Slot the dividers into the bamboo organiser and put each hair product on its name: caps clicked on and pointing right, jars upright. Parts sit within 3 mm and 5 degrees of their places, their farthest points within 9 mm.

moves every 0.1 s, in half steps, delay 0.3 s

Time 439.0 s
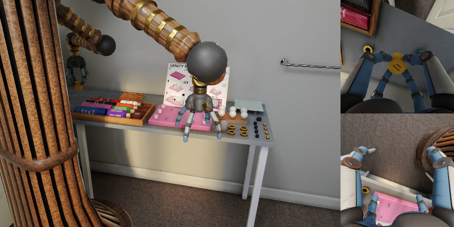C524 R534637524500600500416500554196t500390679i609500679m500609679r391500679e525537425 L346630680500600501438501421048t500534678i534500679m500466679r467500679e417556600

L590500439498508498500e543484412
L588500440498508500500e539482413
L588498442498506500500e535478412
L590498441498506498500e529478412
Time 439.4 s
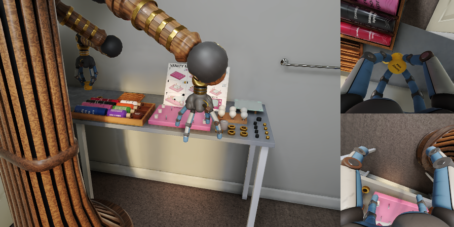C524 R534637524500600500416500554196t500390679i609500679m500609679r391500679e525537425 L368627666500600501433501426048t500534678i534500679m500466679r467500679e428553580

L590498441498508498500e525476415
L588500440498508500500e521474416
L588498442500506500500e517472416
L588498442500506498500r516499494e512472421
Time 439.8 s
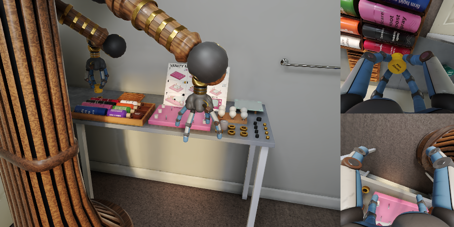C524 R534637524500600500416500554196t500390679i609500679m500609679r391500679e525537425 L386627654499600501430500429048t500534678i534500679m500466679r467500679e436549560

L588498440498508498500e508470424
L588498442498508498500e505472428
L588498442500506498500e503472431
L588498442500506500500e500472433
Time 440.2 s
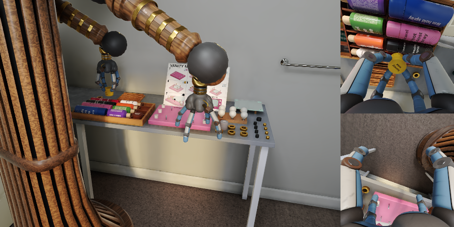C524 R534637524500600500416500554196t500390679i609500679m500609679r391500679e525537425 L406627641500600501426500433048t500534678i534500679m500466679r467500679e439544541

L590496441498508500500e499472439
L588498442498508498500e497474444
L588502442500508498500e494476448
L586504442500508498500e493478453
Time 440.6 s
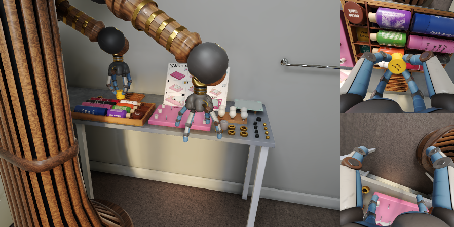C524 R534637524500600500416500554196t500390679i609500679m500609679r391500679e525537425 L429627626500600500422500437048t500534678i534500678m500466679r467500679e440538525

L580516445500508498500e492488463
L571530452500508500500e490500475
L544536471500506500500e491510491
L515536490500504498500e494514501
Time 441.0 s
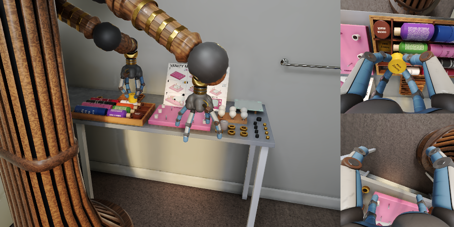C524 R534637524500600500416500554196t500390679i609500679m500609679r391500679e525537425 L449628613500600500418500442048t500534678i534500678m500466679r467500679e438533513

L500522498
hold
hold
hold
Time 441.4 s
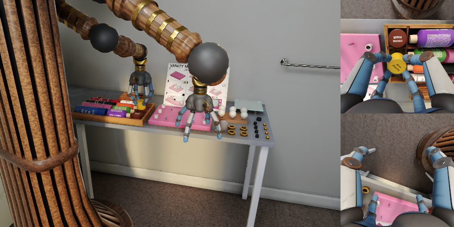C524 R534638524500600500416500554196t500390679i609500679m500609679r391500679e525537425 L460636606499600500416500446048t500534678i534500678m500466679r467500679e436534510

L498498498
hold
hold
hold
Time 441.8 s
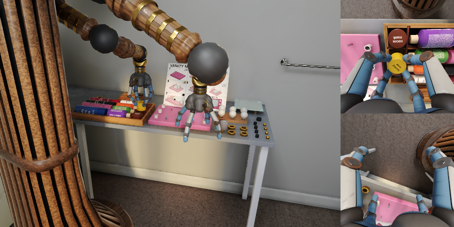C524 R534637524500600500416500554196t500390679i609500679m500609679r391500679e525537425 L460637607500600500416500446048t500534678i534500678m500466679r467500679e436535510

hold
hold
L496496499
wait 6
L498514498504500499500
L495530497508500501500
L495538497
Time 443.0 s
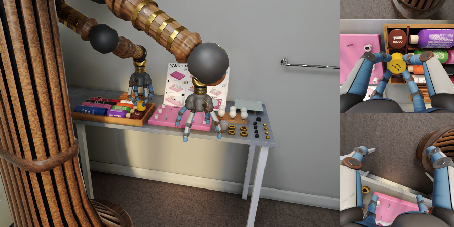C524 R534637524500600500416500554196t500390679i609500679m500609679r391500679e525537425 L460637606500600500416500446048t500534678i534500678m500466679r467500679e436535510

L498536498
L498528500
L498520500t500493497i489500495m500511495r512499495
L498510500t500498499i496500498m500504498r504500498
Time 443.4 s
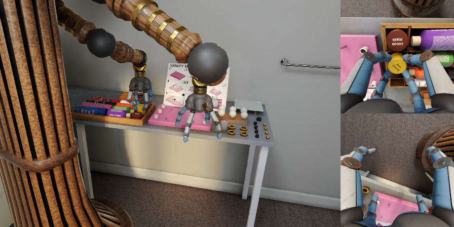C524 R534637524500600500416500554196t500390679i609500679m500609679r391500679e525537425 L460642606500600503416501446048t500534678i534500678m500466679r467500679e434538509

Lt500501500i501500500m500499500r499500500
Lt500501500i501500500m500499500r499500500
Lt500502500i502500500m500499500r499500500
Lt500502500i502500500m500498500r498500500
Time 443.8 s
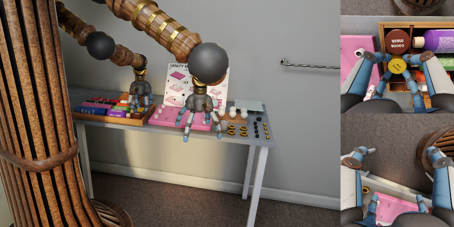C524 R534637524500600500416500554196t500390679i609500679m500609679r391500679e525537425 L460648606500600503416501446050t500535678i535500678m500465679r466500679e432541510

Lt500503500i503500500m500497500r497500500
Lt500501500i502500500
Lt500501500r497500500
Li501500500
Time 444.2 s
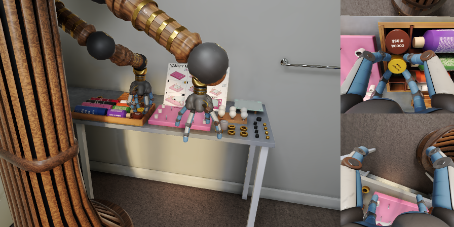C524 R534637524500600500416500554196t500390679i609500679m500609679r391500679e525537425 L460648606500600503416502446055t500538679i538500679m500463679r463500679e433541510

Lt500501500m500499500r499500499
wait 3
L496480499
L492462503t500498500i498500500m500503500r502500500e509478494
L476462518t500492500i492500500m500509500r508500500e513482506
L455472537498500498500t500494500i495500500m500505499r505500500
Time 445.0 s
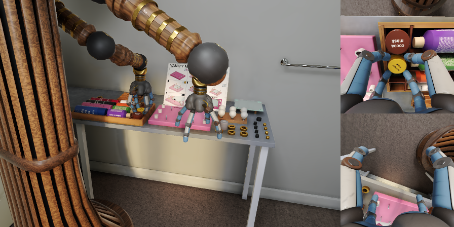C524 R534637524500600500416500554196t500390679i609500679m500609679r391500679e525537425 L460648606500600503416502446059t500539679i539500679m500461679r461500679e433541510

L434484557t500497499i494500498m500506498r505500498
L425492564496500501500t500499500i498500500m500503500r501500500
L427498562496500501500t500496501i496500501m500504501r503500501e511516557
L436500555t500497501
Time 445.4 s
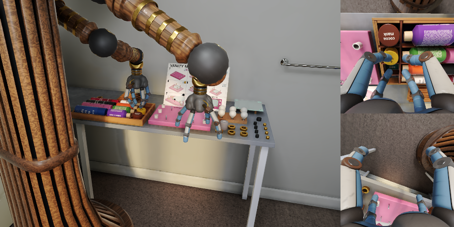C524 R534638524500600500416500554196t500390679i609500679m500609679r391500679e525537425 L455640610500600503416502446047t500533679i534500679m500466679r466500679e435539511

L455508535t500496500i496500500m500503500r504500500
L476518518500500500500t500497498i495500498m500505498r504500498
L491522506t500493497i490500496m500510496r510500496
L494518501t500499499i498500499m500502499r502500499
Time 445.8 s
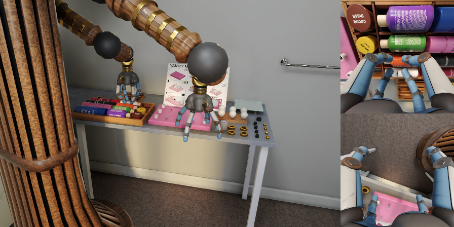C524 R534637525500600500416500554196t500390679i609500679m500609679r391500679e525537425 L438640625500600501416501446040t500530679i530500679m500471679r469500679e436543523

L498514500t500497499i496500498m500504498r505500498
L498510500t500503502i505500502m500495502r497500502
Li504500502m500493503
L498506498i505499503m500492505r496500503
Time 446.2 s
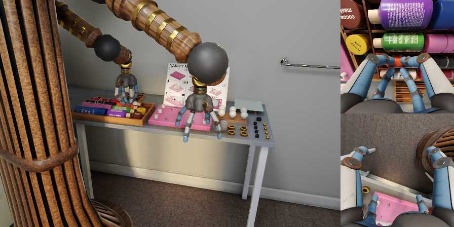C524 R534637524500600500416500554196t500390679i609500679m500609679r391500679e525537425 L437644626500600500416500446029t500525677i524500677m500477676r475500677e435546526

L500506500i504499502m500491504
Li503499502m501491505r496502502
L502506500i501500500m503491505r497503502
L502506500m503494503
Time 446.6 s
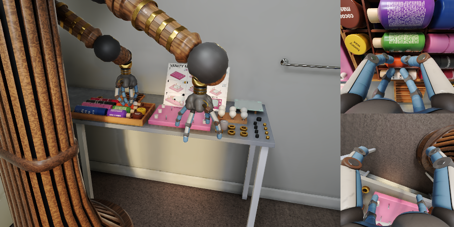C524 R534637524500600500416500554196t500390679i609500679m500609679r391500679e525537425 L437645627500600501416501446031t500527679i527500679m499477676r474498678e435546526

Li500499500
Lm502500500
Li501498501m500504498r498503501
Lm499505497
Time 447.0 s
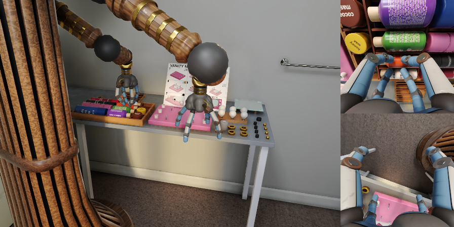C524 R534637524500600500416500554196t500390679i609500679m500609679r391500679e525537425 L438645627500600501416501446041t500528679i528501678m500467681r472499679e435546526

Lr498503501
L498506498i501497501m499505498
Lm499505498
Lm499505498
Li502496502m499506498
hold
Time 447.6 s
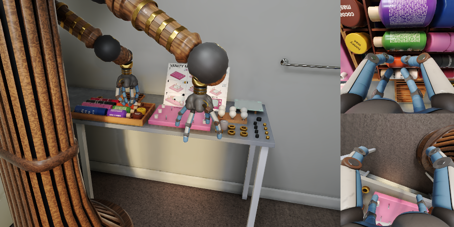C524 R534637524500600500416500554196t500390679i609500679m500609679r391500679e525537425 L438645627500600501415501447039t500528679i527501678m501469680r472500679e435546526

Lm499507498r499502501
L498506498
L500504498i503495501m499507497
Lm499507497r499501501
L502504498i502495501
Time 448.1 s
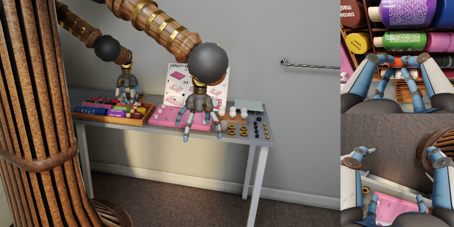C524 R534637524500600500416500554196t500390679i609500679m500609679r391500679e525537425 L438645627500600501415501447038t500528679i527502679m500470680r472501679e435546527

Li502495501r499500500
L502504498
Lm502501500r501500500
hold
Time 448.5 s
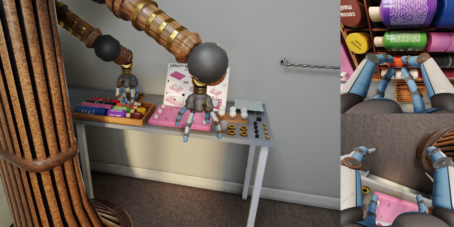C524 R534637524500600500416500554196t500390679i609500679m500609679r391500679e525537425 L438645627500600501416501446033t500528679i528500679m498475677r471501680e435546527

Li501496500m503500501r501499500
Li501496500m503499501r501499499
Lm503498501r502499499
Li500498500
Li499500500m504496502r501500500
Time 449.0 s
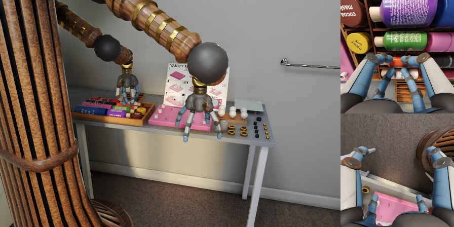C524 R534637524500600500416500554196t500390679i609500679m500609679r391500679e525537425 L438645627500600501416501446032t500528679i529500680m498476677r471501680e435546527

Lm504495502r499500500
Li498501499m504494502r499500500
L500504498i498502499m504494503
Li497503499m504495503
L502504498i497503499m504495502
Lt500499500i497503499
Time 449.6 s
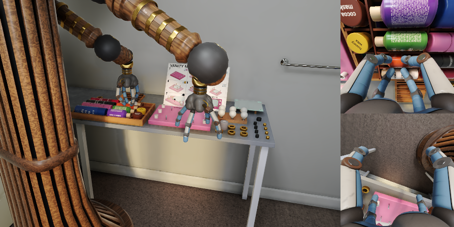C524 R534637524500600500416500554196t500390679i609500679m500609679r391500679e525537425 L438645627500600501416501446033t500528679i530496680m499475677r472500679e435546527

L502504498m499500500r501500500
L502504498i497502499m497502499
Lm497503499
Lt500498499
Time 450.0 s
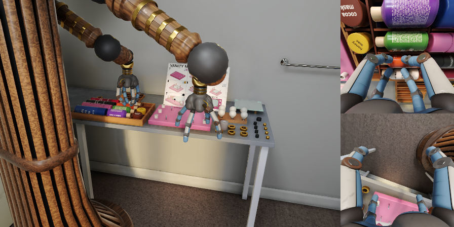C524 R534637524500600500416500554196t500390679i609500679m500609679r391500679e525537425 L439645627500600501416500446039t500528679i529499679m503470680r471500679e435546526

hold
Lr502500500
Lr503501500
hold
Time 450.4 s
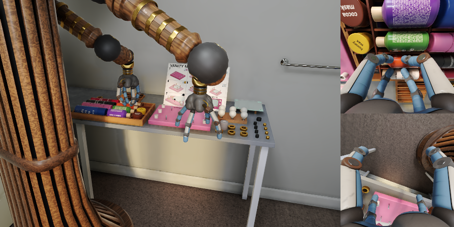C524 R534637524500600500416500554196t500390679i609500679m500609679r391500679e525537425 L439645627500600501416500446037t500528679i527500679m500472679r471500679e435546526

Li499501499r503501499
Lt500498499
Lr504501498
hold
L498500498i499501500r504502499
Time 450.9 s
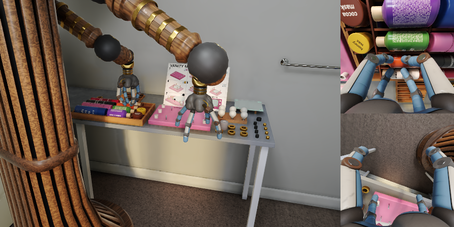C524 R534637524500600500416500554196t500390679i609500679m500609679r391500679e525537425 L439645627500600501416500446036t500528679i527500678m500472679r471499680e435546526

L498490498r504502498
L496478499498500498500
L478478503497500492500t500500501i501499501r501500500e509488509
L457486509498500484500t500501501r498499501e507496517
L435494512497500478500
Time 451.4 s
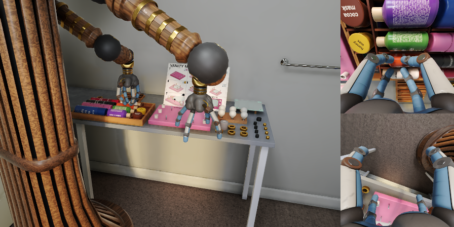C524 R534637524500600500416500554196t500390679i609500679m500609679r391500679e525537425 L439644627500600501416500446035t500527678i527501678m500472679r473500679e435546526

L425496514494500475500t500501500
L435496514495500479500
L455500509496500485500
L478508503
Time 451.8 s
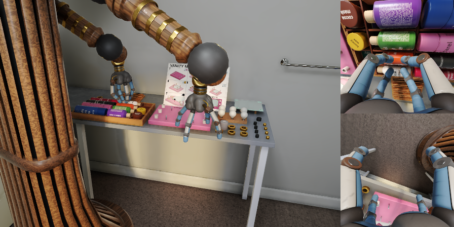C524 R534637524500600500416500554196t500390679i609500679m500609679r391500679e525537425 L429641629512599498416509446036t500527679i528500679m500472679r473500679e436546529

L492516499
L498520498500500500500
L498518498
L500510500
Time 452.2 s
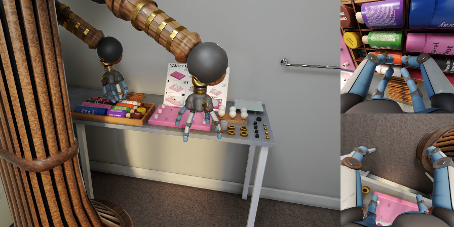C524 R534637525500600500416500554196t500390679i609500679m500609679r391500679e525537425 L422641630522597495417516446036t500528679i528500679m500472679r473500679e435549536

Le505494503
L500500498
L502498498
L502498498
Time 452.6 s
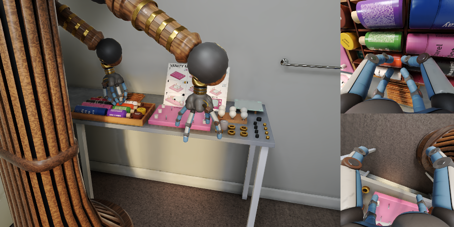C524 R534637524500600500416500554196t500390679i609500679m500609679r391500679e525537425 L422645630522597495417516446036t500528679i528500679m500472679r473500679e434551537

hold
hold
hold
hold
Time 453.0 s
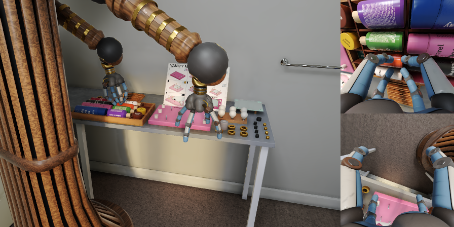C524 R534637524500600500416500554196t500390679i609500679m500609679r391500679e525537425 L423645630522597495417516446036t500528679i528500679m500472679r473500679e435550537

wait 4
L500500500
L502500500
hold
hold
hold
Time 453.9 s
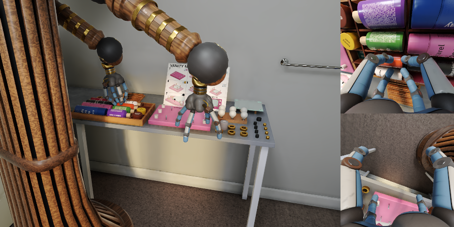C524 R534637524500600500416500554196t500390679i609500679m500609679r391500679e525537425 L423645630522597495417516446036t500528679i528500679m500472679r473500679e435550537

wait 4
L498484498
L494472499
L482476503
L465484508
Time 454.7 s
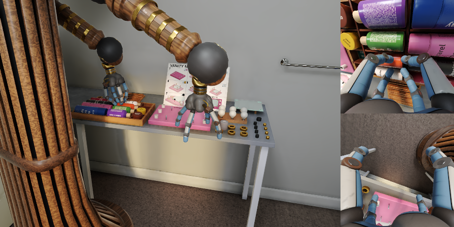C524 R534637524500600500416500554196t500390679i609500679m500609679r391500679e525537425 L424645630522597495417516446036t500528679i528500679m500472679r473500679e435550537

L435492514
L412498520e486526541
L398502522e481532549
L396502522e474536553
